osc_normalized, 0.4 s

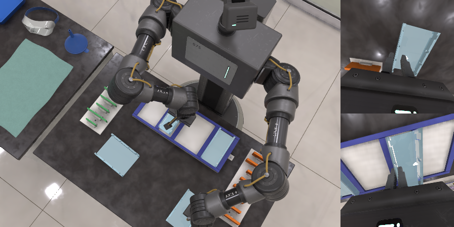R 310 -6 62, -4 -11 -99, 1 -99 11, 6. L 618 282 58, -1 0 -100, -4 -100 0, 20. Base. Camera 712 204 1454, -27 -18 -95, -57 82 1

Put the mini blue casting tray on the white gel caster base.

[-0.006, 0.004, -0.061, 0.000, 0.000, 0.000, 1.00, -0.001, 0.002, -0.029, 0.005, -0.006, -0.002, 0.63, 0.000, 0.000, 0.000]
